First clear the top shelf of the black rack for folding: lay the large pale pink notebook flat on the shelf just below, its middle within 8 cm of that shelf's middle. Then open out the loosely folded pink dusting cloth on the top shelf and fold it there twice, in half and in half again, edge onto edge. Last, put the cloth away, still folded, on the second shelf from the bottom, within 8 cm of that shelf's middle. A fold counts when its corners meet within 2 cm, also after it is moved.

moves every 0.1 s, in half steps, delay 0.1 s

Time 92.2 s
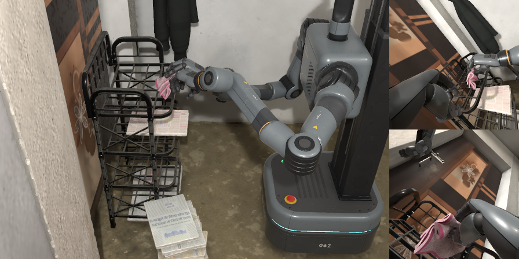C536 R474715631409541504459409502005t516537623i524558626m506558627r487549622e601750667 L488704583472591531560542432023t517473623i525433625m506433625r486433621e568691482

R578504495502500514500
R582518496500498512500
R584532494501498508500
R578544493
R572552496500500502500
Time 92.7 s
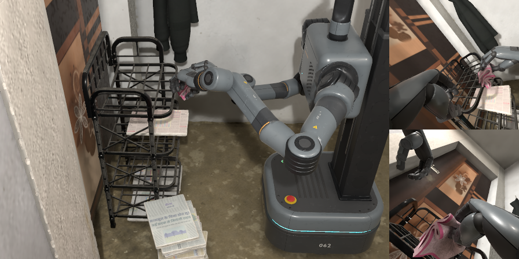C536 R494718630405532504468405501004t516537623i524558627m506558627r487549622e619749675 L488704584472591531560542432023t517473623i525433625m506433625r486433621e568691482

R561560498
R553568501500500498500
R542566501501500496500
R536556502501500496500
R524540502
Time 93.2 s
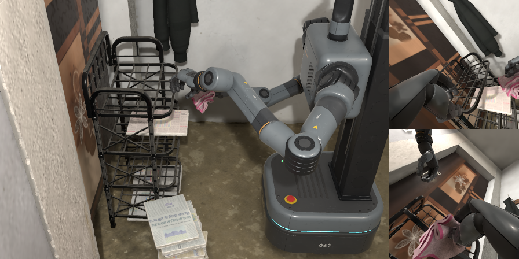C536 R510734630405532504468405501004t516537623i524558627m506558628r487549622e631743685 L488704583472591531560542432023t517473623i525433625m506433625r486433621e568691482

R516526501500500498500
R508514499
hold
hold
hold
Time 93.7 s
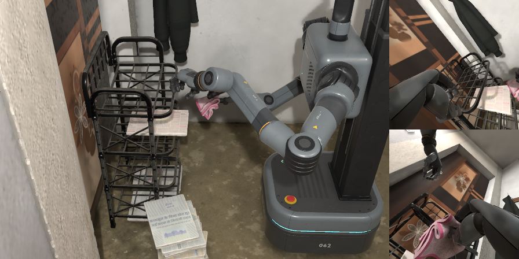C536 R514740630406534504466406501004t516537623i524558627m506558627r487549622e634741687 L488704583472591531560542432023t517473623i525433625m506433625r486433621e568691482

hold
hold
R498498500
hold
hold
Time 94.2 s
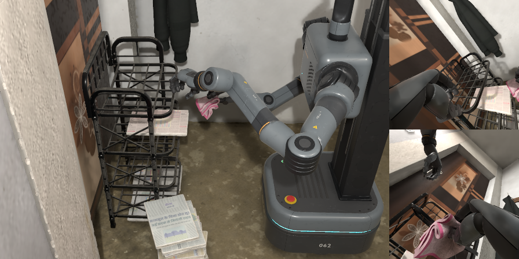C536 R514740630406534504466406501004t516537623i524558627m506558627r487549622e634741687 L488704583472591531560542432023t517473623i525433625m506433625r486433621e568691482

hold
L500500500
R500506500e500506500 L500506500e500504500
R500516500e500518500 L500516500e500514500
R500528500e500530500 L500528500e500528500
R500538500e500538500 L500538500e500538500
R500548500e500542502 L500548500e502544500
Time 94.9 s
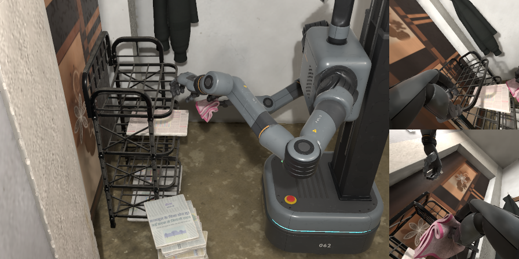C536 R514744630406534504466406501004t516537623i524558627m506558627r487549622e634745687 L488708583472591531560542432023t517473623i525433625m506433625r486433621e568694482

R500550500e498542502 L500552500e502546500
R500544500e498540502 L500546500e500544500
R500542500e500540502 L500540500e500542500
R500540500e500540502 L500540500e500540500
R500542500e500540502 L500542500e500542500
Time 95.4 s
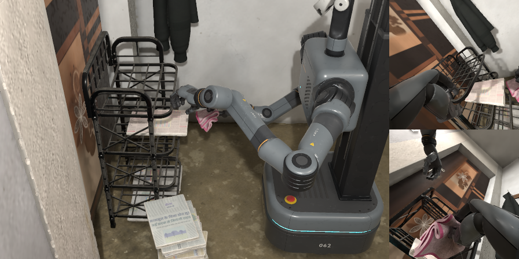C536 R513757630406534504466406501004t516537623i524558627m506558627r487549622e633756687 L488721583471591531560542432023t517473623i525433625m506433625r486433621e568706482

R500538500e500540500 L500538500e500540500
R500540500e500540500 L500538500e500540500
R500540500e500540500 L500540500e500540500
R500538500e500540500 L500538500e500538500
R500538500e500540502 L500538500e500540500
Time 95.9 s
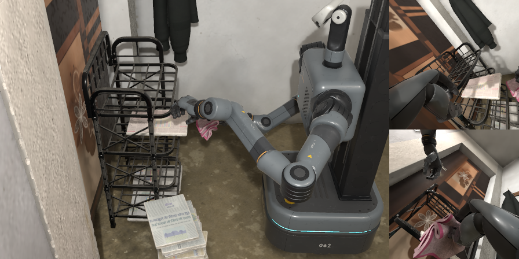C536 R513768630406534504466406501004t516537623i524558627m506558627r487549622e633767687 L488732583472591531560542432023t517473623i525433625m506433625r486433621e568717482

R500538500e500540502 L502538500e500540500
R500540500e500540502 L500542500e500540500
R500538500e500540500 L500538500e500538500
R500538500e500540500 L500538500e500538500
R500532500e502540500 L500530500e498536500
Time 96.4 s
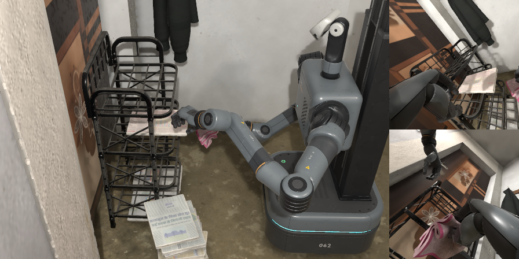C536 R513779630406534504466406501004t516537623i524558627m506558627r487549622e633778687 L488743583472591531560542432023t517473623i525433625m506433625r486433621e568728482

R500522500e502534498 L500522500e498528500
Re502518500 Le498514500
hold
hold
hold
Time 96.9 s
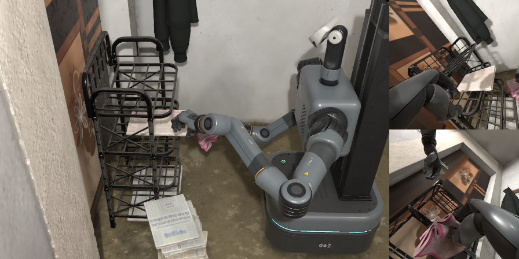C536 R513782630406534504466406501004t516537623i524558627m506558627r487549622e634784687 L488746583471591531560542432023t517473623i525433625m506433625r486433621e568733482

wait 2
R500502500
R496510499500500498500
R492520501499500496500
R483534503499500492500
R473548504500500488500
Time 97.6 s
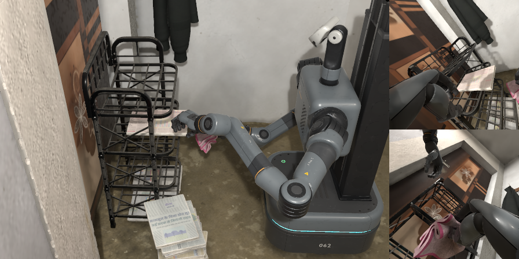C536 R512785630407536504464407502004t516537623i524558627m506558627r487549622e633784686 L488746583472591531560542432023t517473623i525433625m506433625r486433621e568733482

R457552505500500488500
R442550504500500490500
R426542506
R414530506500500500500m500482491
R406520506501500508500
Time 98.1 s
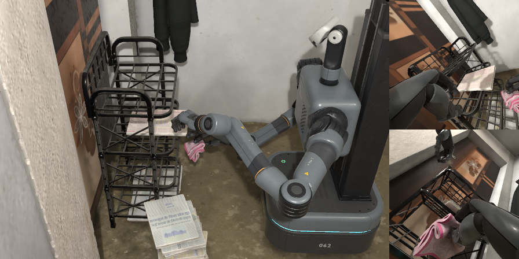C536 R497798631410544504456410502005t516537623i524558626m506558627r487549622e623788683 L488746583472591531560542432023t517473623i525433625m506433625r486433621e568733482

R402516506501500516500
R400512505501500520500
R397508507501500520500e394490478
R395504507501500516500e396484470
R393504506500500510500e397476464
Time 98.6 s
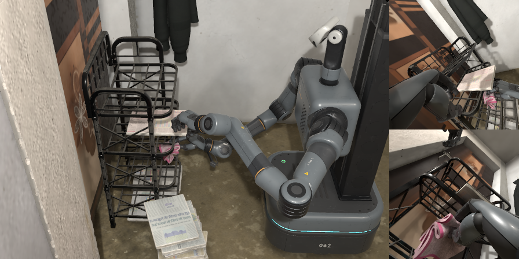C536 R470802632404529504471404501004t516537623i524558627m506558628r487549622e595788680 L488746583472591531560542432023t517473623i525433625m506433625r486433621e568733482

R391502506501500506500e397468460
R395504507
R410510505499500494500
R428518504500500488500
R461528503499500480500
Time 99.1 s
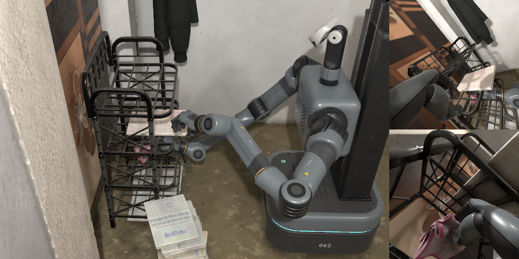C536 R443803633404527503473404501004t516537623i524558627m506559628r487549622e569779668 L488746583472591531560542432023t517473623i525433625m506433625r486433621e568734482

R489536502498500473500
R516538501497502469500
R535538500499502467500
R543532499499500467500
R545528498499500467500
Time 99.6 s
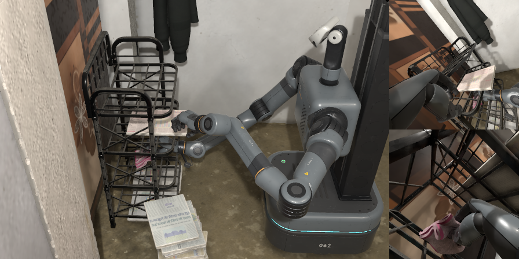C536 R445813633414551504449414502005t516536624i524557626m506558627r487549622e571781668 L488746583472591531560542432023t517473623i525433625m506433625r486433621e568734482

R543524497499500471500
R541520497498500475500
R533516497500500478500
R525512498499500482500e533516473
R516508501500500488500e518508487
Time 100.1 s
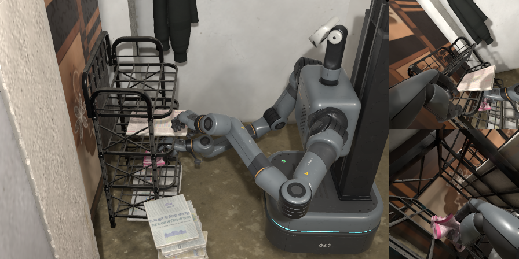C536 R455819633429570503430429503005t516535624i524556626m506557627r487548621e587790664 L488746583472591531560542432023t517473623i525433625m506433625r486433621e568734482

R510506502501500494500e511504496
Re504502499
R502500498500500498500
R500500500
hold
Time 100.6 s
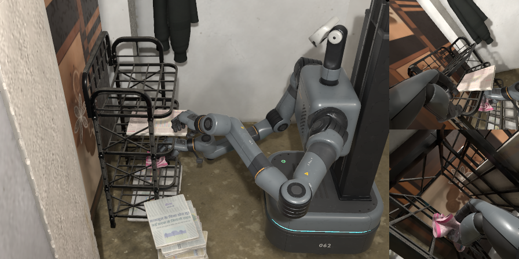C536 R457820633432573503427432503005t516535624i524556626m506557627r487548621e590791662 L488746583472591531560542432023t517473623i525433625m506433625r486433621e568734482

Ri498473488
Rt504528488i499483493m500490494r500505500
Rt502505497i500503499m500505498r499515500
Rt501489500i501513500m500513498r498519500
Rt501487499i502516499m500513498
Rt501486500i501513498m500511498r499510500
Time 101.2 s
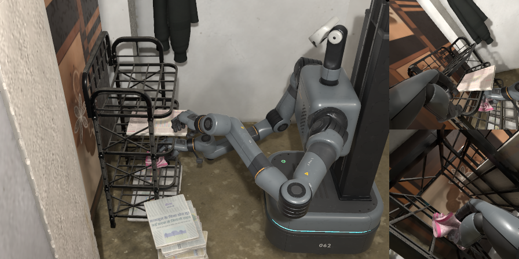C536 R457820633432573503427432503013t516533623i525562626m506563626r486561621e590791662 L488746583472591531560542432023t517473623i525433625m506433625r486433621e568734482

Rt501488500i501505499m500504500
Rt500489500i500500499
Rt500499500i500498500
Rt499504500m500499500
hold
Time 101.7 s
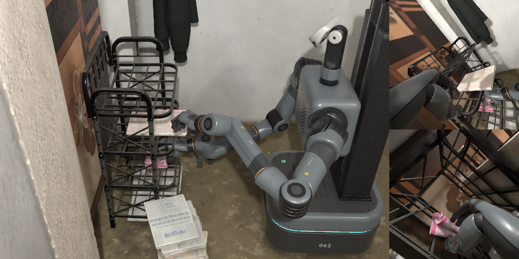C536 R457820633432573503427432503038t517518623i526572624m506572625r485571621e590791662 L488746583472591531560542432023t517473623i525433625m506433625r486433621e568734482

hold
hold
R504498499t500496500i500504500m500504500r500504500e500498510
R508496499500500502500t500491500i501509500m500509500r499510500e503498517
R512492500t500487500i501513500m500513500r499512500e509500518
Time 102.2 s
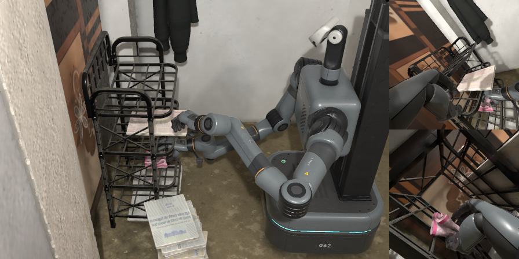C536 R457820633432573503427432503034t516521623i526572625m506572625r485572621e590791663 L488746583472591531560542432023t517473623i525433625m506433625r486433621e568733482

R518490499501500504500r499510500e515502519
R527488498501500506500e524504516
R535486498501500508500e532506516
R543480495501500508500
R551476499500500510500
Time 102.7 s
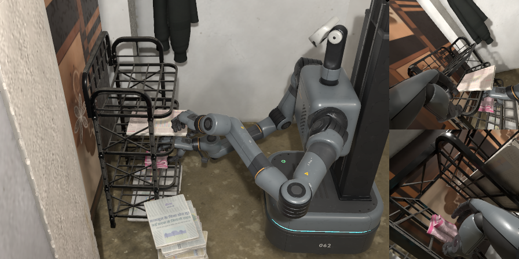C536 R463817632429570503430428503059t516509623i527585625m506585625r484585621e595792667 L488746583472591531560542432023t517473623i525433625m506433625r486433621e568734482

R551474497500500510500
R549476496500500510500
R537480498501500508500
R525488498
R510494500500500502500
